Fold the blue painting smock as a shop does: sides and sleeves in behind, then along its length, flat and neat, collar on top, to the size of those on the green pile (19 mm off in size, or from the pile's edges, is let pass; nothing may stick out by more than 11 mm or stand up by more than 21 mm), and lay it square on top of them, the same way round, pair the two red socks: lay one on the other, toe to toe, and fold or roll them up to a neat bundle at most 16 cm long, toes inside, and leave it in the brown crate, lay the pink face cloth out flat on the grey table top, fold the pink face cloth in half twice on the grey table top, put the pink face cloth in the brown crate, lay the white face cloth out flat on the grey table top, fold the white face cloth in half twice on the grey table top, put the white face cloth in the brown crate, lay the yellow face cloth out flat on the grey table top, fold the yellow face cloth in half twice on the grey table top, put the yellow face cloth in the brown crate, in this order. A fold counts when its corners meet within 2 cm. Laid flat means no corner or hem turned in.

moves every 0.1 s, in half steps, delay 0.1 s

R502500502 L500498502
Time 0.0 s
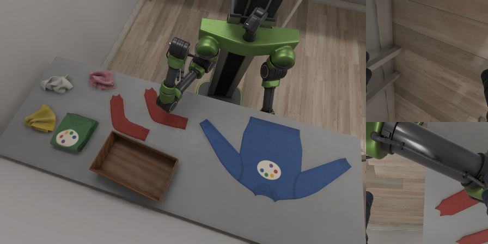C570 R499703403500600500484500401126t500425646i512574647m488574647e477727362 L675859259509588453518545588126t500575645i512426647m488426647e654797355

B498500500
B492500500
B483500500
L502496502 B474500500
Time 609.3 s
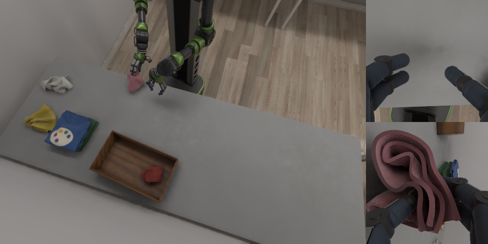C570 R419742420466532412488405470007t500493646i512518648m488518648e429689549 L460734384486596477408496538042t500530646i512471647m488471647e533698459

R497456469502522498500 L559484474491508503500
R497458469502522500500 L561484474489508502500
R497458469502522500500 L561484476490508500500
R494460466502526498500 L554484479492508501500
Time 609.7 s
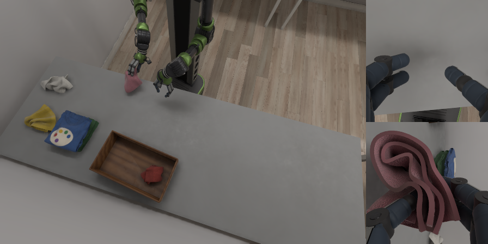C570 R418734415455534418484406470007t500493646i512517648m488517648e428692542 L470731379482594472410496543042t500530646i512471647m488471647e533697463

R492460464502530498500 L549484484494506501500
R490462462503532496500 L545486487494506501500
R488462461503534496500 L542486489494504499500
R490462462503534496500 L542486489494504499500
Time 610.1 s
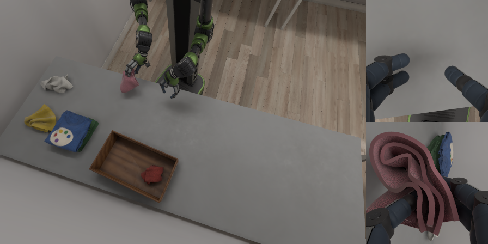C570 R416727407439536429476407473007t500493646i512517648m488517648e429696526 L480728376480593469412497547042t500530646i512471647m488471647e531697465

R490462462503534496500 L542486489494504501500
R488462463503534496500 L544486489494506501500
R488462463503534496500 L544486489494506501500
R488462463503534496500 L542486489494504499500
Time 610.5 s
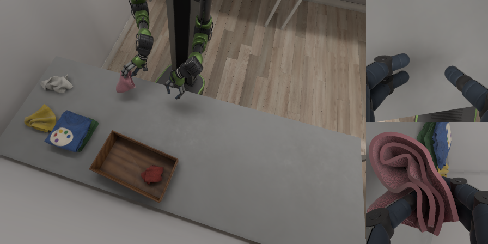C570 R414721402428539442469408476007t500493646i512517647m488517648e431698515 L487726374479592466413498550042t500530646i512471647m488471647e530697466

R490464464502532498500 L540486491494504499500
R492474476502522498500 L527490495
L514494498
hold
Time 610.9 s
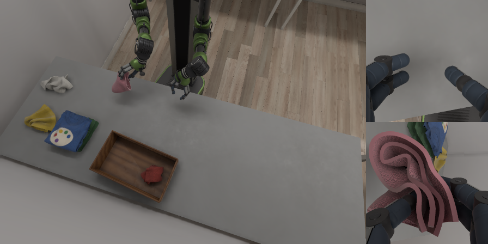C570 R412716396420541456464409480007t500493646i512517647m488517648e434698499 L493724372478591464415500552042t500530646i512471647m488471647e528697466

hold
hold
hold
hold
hold
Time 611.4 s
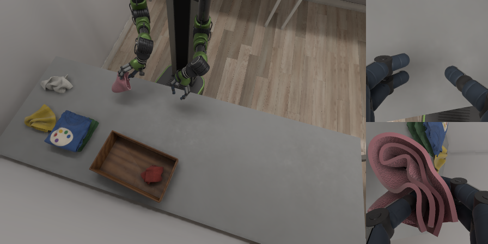C570 R412716396420541456464409481007t500493646i512517647m488517648e434698499 L493724372478591464415500552042t500530646i512471647m488471647e528697466

hold
R502498502
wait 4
R500496502 L500496502
R500484502e500486500 L500484502e500486500
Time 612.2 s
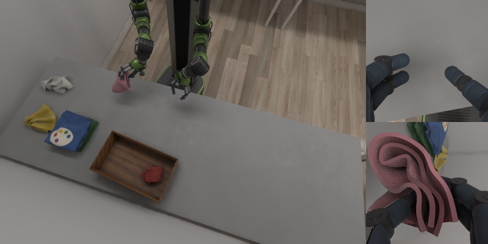C570 R412716396420541456464409480007t500493646i512517647m488517648e434698499 L493724372478591464415500552042t500530646i512471647m488471647e528697466

R500466502e500468500 L500466502e500468500
R500448502e500454500 L502448502e500454500
R500438502e500450498 L502438502e499450496
R500440502e500450498 L502440502e499450496
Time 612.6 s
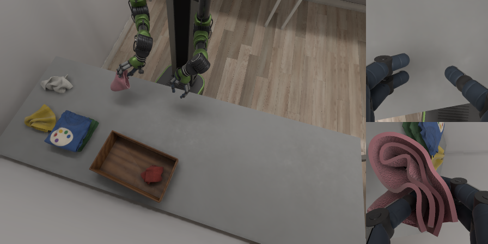C570 R412709396420541456464409481007t500493646i512517647m488517648e434693499 L493718372478591464415500552042t500530646i512471647m488471647e528692466

R502446502e500450498 L500446502e500450498
R502450502e500450500 L500450502e500450500
R502452502e500450502 L500454502e500450502
R499462504e499450504 L500464502e499450504
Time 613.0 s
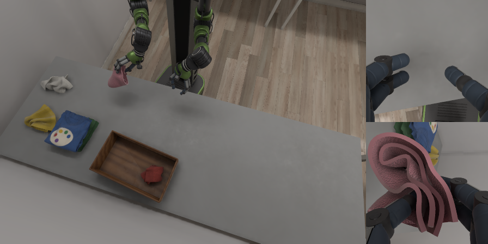C570 R412699396420541456464409480007t500493646i512517647m488517648e434684499 L493708372478591464415500552042t500530646i512471647m488471647e528683465

L500480502
hold
hold
hold
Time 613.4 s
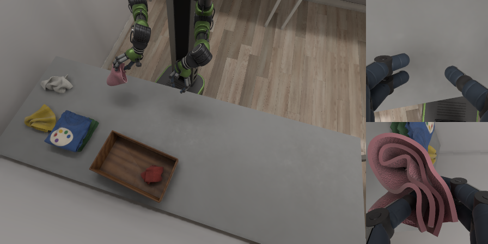C570 R412696396420541456464409480007t500493646i512517647m488517648e434678499 L493705372478591464415500552042t500530646i512471647m488471647e528677466

hold
hold
B501500501
B507503506
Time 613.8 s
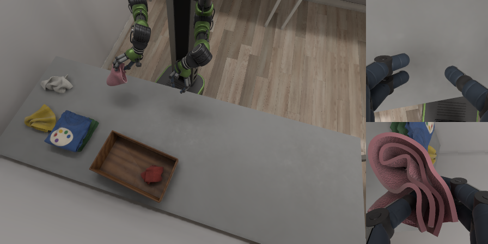C570 R412696396420541456464409480007t500493646i512517647m488517648e434678499 L493704372478591464415500552042t500530646i512471647m488471647e528677466

B517507515
B527512525
B537516535
B545521542
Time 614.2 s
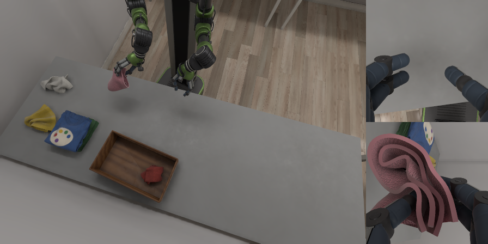C570 R416695384422540451465409479007t500493646i512517647m488517648e433678490 L499704364480590462412501547042t500530646i512471647m488471647e528677460

B551523547
R503500496 B554525550
B555525551
B553525550
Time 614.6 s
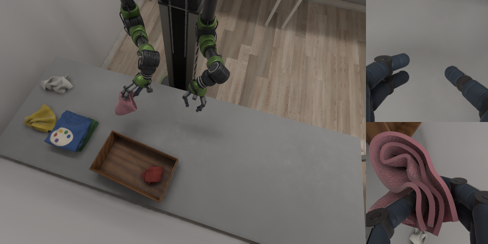C570 R431696348430541441469409474007t500493646i512517647m488517648e432678458 L515705341486591460406500534042t500530646i512471647m488471647e530677442

B548523546
B542520540
B535515533
B526511524
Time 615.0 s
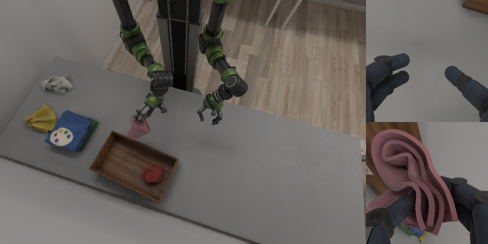C570 R449696319439541432473409470007t500493646i512517648m488517648e436678427 L534705323491591459402500521042t500530646i512471647m488471647e535677425

B515506514
hold
hold
hold
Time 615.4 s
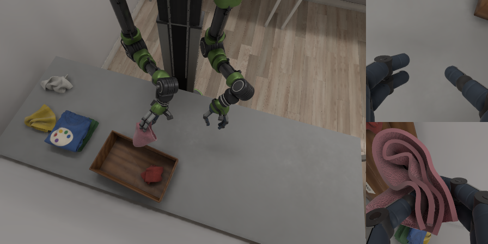C570 R454696312441541430474409469007t500493646i512517648m488517648e438678417 L539704319493591459402500517042t500530646i512471647m488471647e537677420

hold
hold
hold
hold
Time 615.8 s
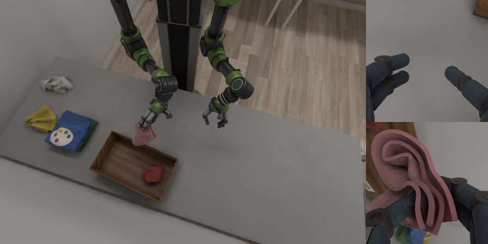C570 R454696312441541430474409469007t500493646i512517648m488517648e438678416 L539704319493591459402500517042t500530646i512471646m488471647e537677419

hold
L499496506
hold
hold
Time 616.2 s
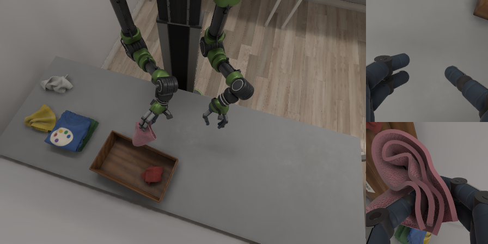C570 R454696312441541430474409469007t500493646i512517648m488517648e438678416 L539704319493591458402500517042t500530646i512471647m488471647e537677419

hold
R472500483500512498500
R447500468503524496500
R426500457503532496500
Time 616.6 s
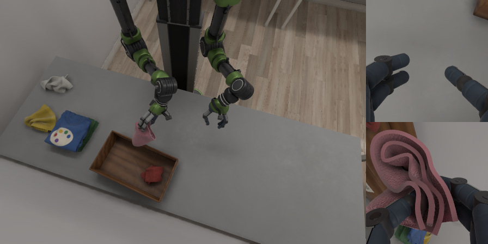C570 R452696311439541433472409470007t500493646i512517648m488517648e438678416 L539704319493591459402500517042t500530646i512471647m488471647e537677419

R423500454503534496500
R423500454503534496500
R423500454503534494500t500509496i500492497m500491497
R423500454503532494500t500510496i500491497m500490497
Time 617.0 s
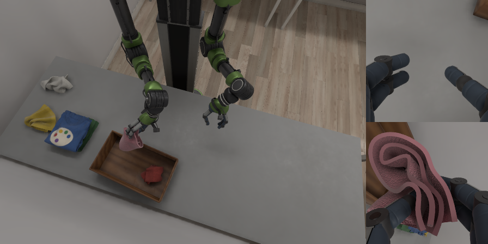C570 R438697302427544448464410475007t500493646i512517647m488517648e441677406 L539704319493591459402500517042t500530646i512471647m488471647e537677419

R425502455503532494500t500511495i500490497
R433510456503526494500t500512494i500490497m500488496
R440520459503520492500t500513494i500489497
R446528460504516490500
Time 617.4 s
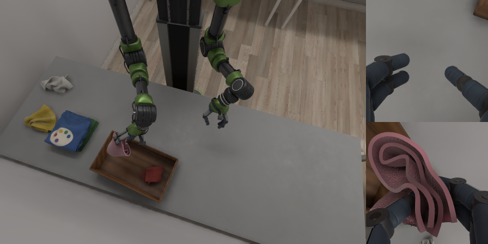C570 R424699293420548464456412480006t500493646i512515647m488516648e441673392 L539704319493591459402500517042t500530646i512471647m488471647e537677419

R450532461504514490500
R450532459504514490500
R450532459502514490500
R448532461502514490500
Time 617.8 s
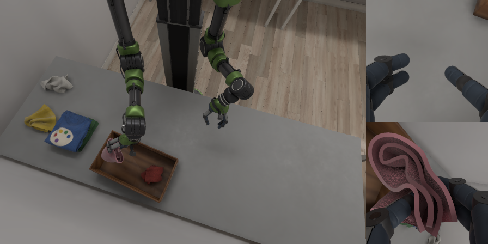C570 R415705285420554473449416482006t500493646i512515647m488516648e439669383 L539704319493591459402500517042t500530646i512471646m488471647e537677419

R452532463502512490500
R462534471502510490500
R474538483502506490500
R481542491502504490500
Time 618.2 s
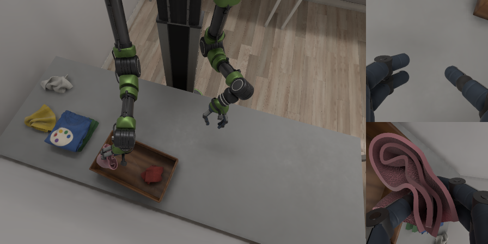C570 R408711280421558479444418485006t500492646i512515647m488516648e436665376 L539704319493591459402500517042t500530646i512471646m488471647e537677419

R485544493502502490500
R485542493502504490500
R487542494502504490500
R490528496
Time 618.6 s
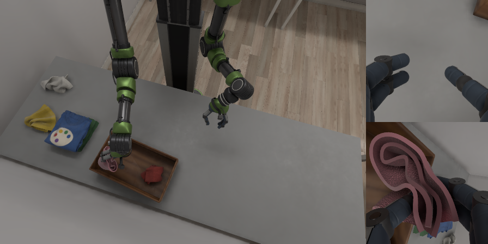C570 R405719278424563481439422485006t500492646i512515647m488516648e435663373 L539704319493591458402500517042t500530646i512471647m488471647e537677419

hold
hold
hold
hold
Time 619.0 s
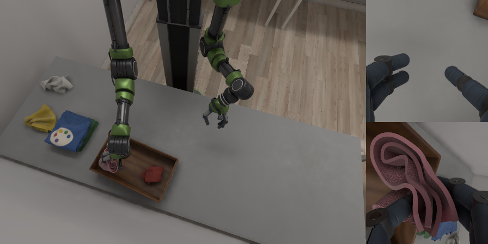C570 R404722277425564482438423485006t500492646i512515647m488516648e434662371 L539704319493591459402500517042t500530646i512471646m488471647e537677419

hold
hold
hold
R500504502 L500504502
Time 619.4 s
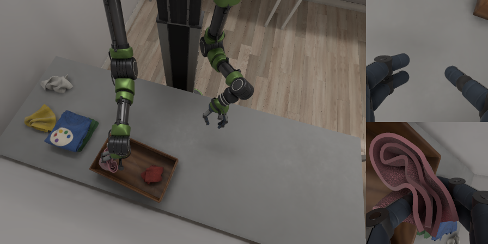C570 R404722278425564482438423485006t500492646i512515647m488516648e434662371 L539704319493591459402500517042t500530646i512471646m488471647e537677419

R500516502e500516498 L500516502e500518498
R500532502e500532498 L499532504e500536498
R500542502e500546498 L500542502e500548498
R500536502e500540498 L500536502e501542496
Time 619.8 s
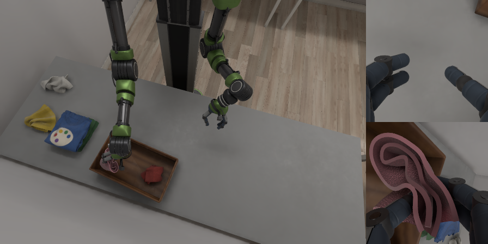C570 R404726278425564482438423485006t500492646i512515647m488516648e434665371 L539708319493591459402500517042t500530646i512471647m488471647e537680419

R500522502e500524498 L500522502e501526496
hold
hold
hold
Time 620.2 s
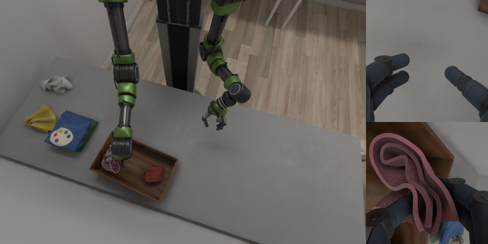C570 R404730277425564482438423485006t500492646i512515647m488516648e434670371 L539712319493591459402500517042t500530646i512471647m488471647e537685419

R514508502501502496500
R524516502501502492500
R534522504502502490500
R536524504502502490500
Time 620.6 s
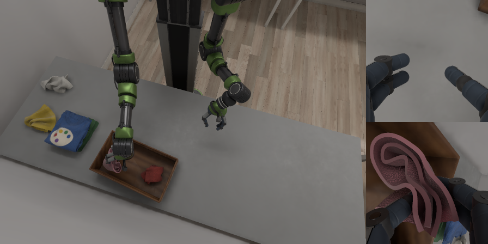C570 R407732278427566483436425485006t500492646i512515647m488516647e434670370 L539712319493591459402500517042t500530646i512471646m488471647e537685419

R536522504502502490500
R534522504502502490500
R528522505501502492500i500491496
R523524506501502494500
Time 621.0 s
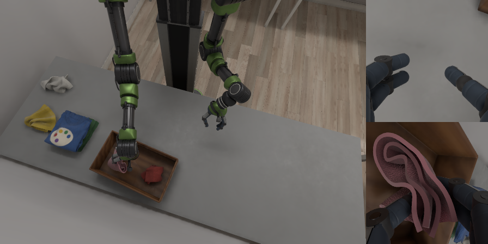C570 R414737278431571485431429485006t500492647i512515647m488516647e436669369 L539712319493591459402500517042t500530646i512471647m488471647e537685419

R519524505499500494500
R517524505499500494500i500491497
R517524505
R519524505501502496500
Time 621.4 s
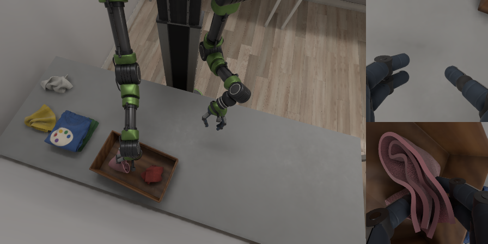C570 R417741279433573485429431485006t500492647i512515646m488516647e436669369 L539712319493591459402500517042t500530646i512471647m488471647e537685419

R519524505501502496500
R517524505501502494500
R513522504
R511522504501500494500
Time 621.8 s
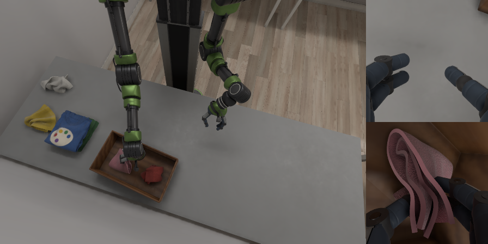C570 R420746279435574487427433485006t500492647i512515646m488516647e438667367 L539712319493591459402500517042t500530646i512471647m488471647e537685419

R510522504
R510522504501500494500
R510522504t500512494i500492497m500490496
R510522504499500496500t500509496i500494499m500493498
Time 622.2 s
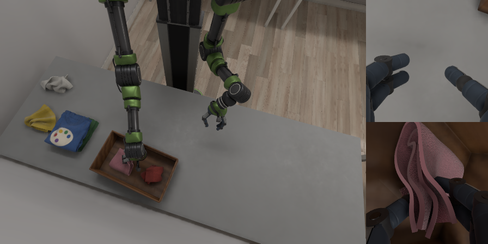C570 R422750280436576487425435484006t500492647i512515646m488516647e438666365 L539712319493591459402500517042t500530646i512471647m488471647e537685419

R510522504499500496500t500508497i500495499m500494498
R509520506501500494500
R505512505501500496500
R501506504t500509496
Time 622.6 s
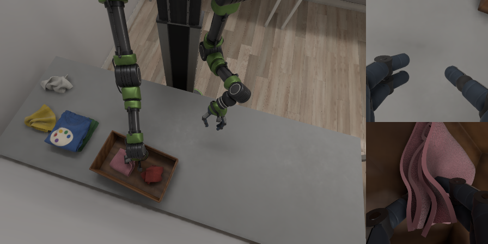C570 R424754280438578487424437484007t500491647i512515647m488516647e438664364 L539712319493591459402500517042t500530646i512471647m488471647e537685419

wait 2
R500498502
Rt500508496i500495498
R502498502t500501498i500500499m500499499
R502496502t500488499i500508500m500508500
R504496503t500480499i500514500m500514500
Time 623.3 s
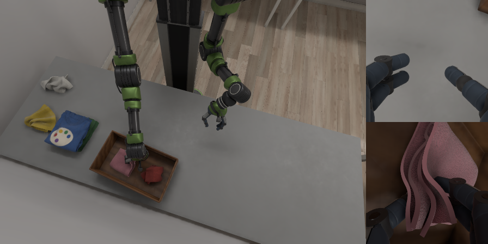C570 R424754280439578487424437484008t500490647i512515647m488516647e438664363 L539712319493591459402500517042t500530646i512471647m488471647e537685419

R504494501t500479499i500514500m500514500
R504494501
R504494503t500490500i500504500m500504500
R504496503t500492500
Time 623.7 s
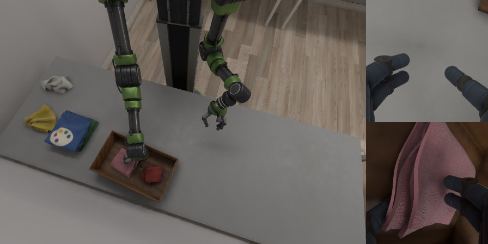C570 R425754280439578487424437485039t500472645i512529647m488529647e438664363 L539712319493591459402500517042t500530646i512471647m488471647e537685419

hold
R504496503
hold
R503496505
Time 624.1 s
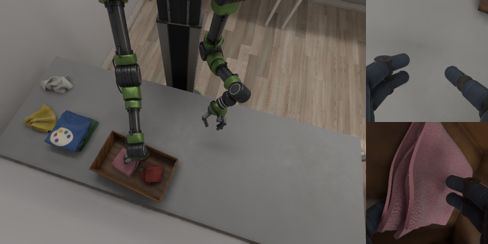C570 R425753280439578487424437485045t500468645i512530647m488530647e439664364 L539712319493591459402500517042t500530646i512471647m488471647e537685419

R503496505
R504496503
R504496503t500498501
R504494501t500499501
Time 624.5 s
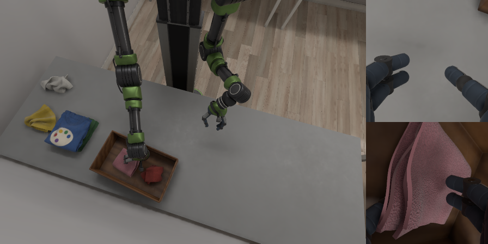C570 R426752280439578487424437484047t500466645i512530647m488530647e439665364 L539712319493591459402500517042t500530646i512471647m488471647e537685419

Rt500500501
R502494502
R502494502t500501500
Rt500502500
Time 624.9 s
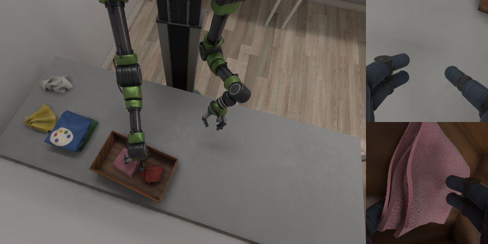C570 R427752280439578487424437484047t500466646i512530647m488530647e439665365 L539712319493591459402500517042t500530646i512471647m488471647e537685419

hold
Rt500502500
hold
R500498502
R502498502
R506496501
R512496500500502498500
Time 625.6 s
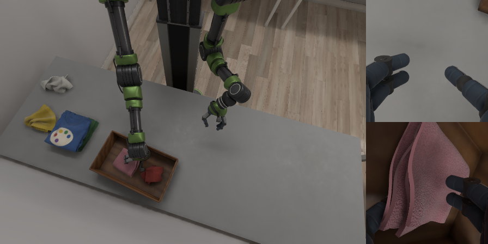C570 R427751280439578487424437484044t500469646i512530647m488530647e439665365 L539712319493591459402500517042t500530646i512471647m488471647e537685419

R518494499
R520494499501504496500
R520488501
R518478503501502496500
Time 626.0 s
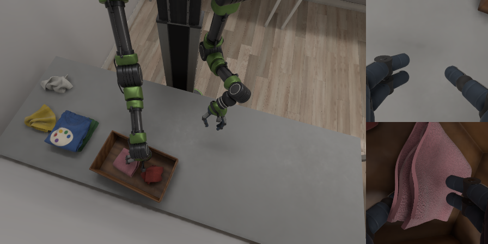C570 R430751279440579489422439486044t500469646i512530647m488530647e441664363 L539712319493591459402500517042t500530646i512471647m488471647e537685419

R517472505501502494500
R515470505501502494500
R515470505501502494500
R516470503501500494500
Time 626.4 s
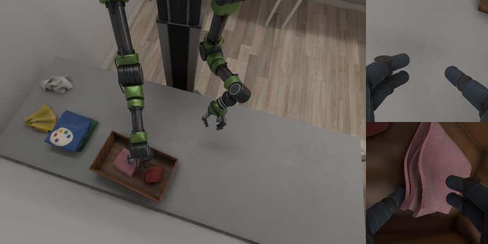C570 R433746280442581490420441486044t500469646i512530647m488530647e441666366 L539712319493591459402500517042t500530646i512471646m488471647e537685419

R516470503501500494500
R515468505501502494500
R509460506501502494500
R499450506501504494500
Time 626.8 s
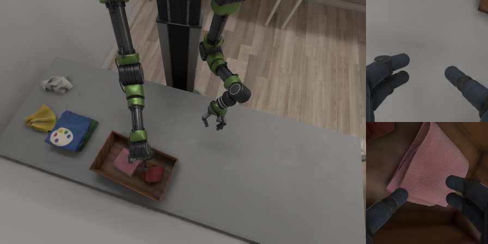C570 R436742280445583490418444486044t500469646i512530647m488530647e441667367 L539712319493591459402500517042t500530646i512471647m488471647e537685419

R493442505501504494500
R491440505501504492500
R491442505501504492500
R491444505501504494500
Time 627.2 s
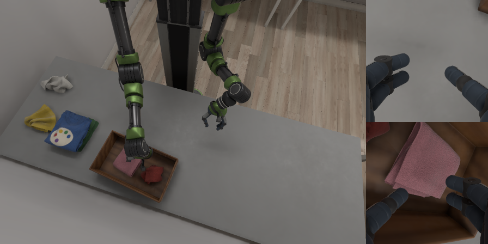C570 R436732281448585492416448487044t500469646i512530647m488530647e440668369 L539712319493591459402500517042t500530646i512471647m488471647e537685419

R495460503
R497480504
hold
hold
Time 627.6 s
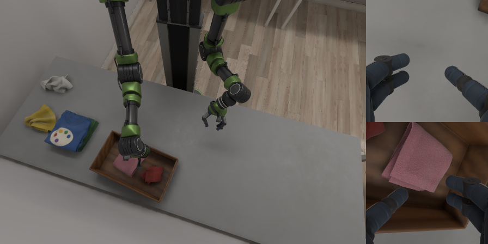C570 R435725281450587493414450489044t500469646i512530647m488530647e439669369 L539712319493591459402500517042t500530646i512471647m488471647e537685419

hold
R487500496495510491500t500492500i500508500m500508500
R475502490491520484500t500490500i500510500m500510500
R466504488488526478500
R464506488488526478500
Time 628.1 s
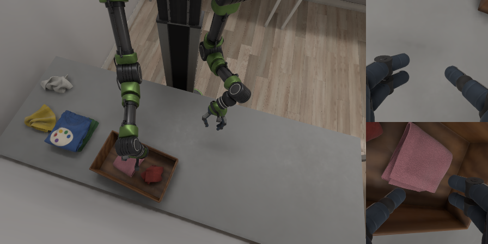C570 R433725280454588494412453494055t500463646i512535647m488535647e437669369 L539712319493591459402500517042t500530646i512471647m488471647e537685419

R464506488488526478500
R464506488488528478500
R464506488488528478500
R464506488486528477500
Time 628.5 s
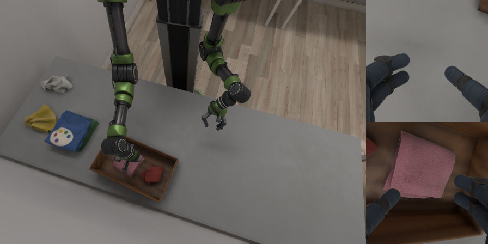C570 R427727277466594494407466513064t500459646i512540647m488540647e432669370 L539712319493591459402500517042t500530646i512471646m488471647e537685419

R466506488485526479500
R466506488485526479500
R466506488488528478500
R464506488488528478500
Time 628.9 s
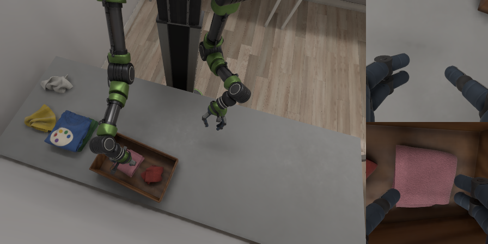C570 R421728275477597491407481531064t500459646i512540647m488540647e427670371 L539712319493591459402500517042t500530646i512471647m488471647e537685419

R464506488488528478500
R466506488487526480500
R477504492490518486500
hold
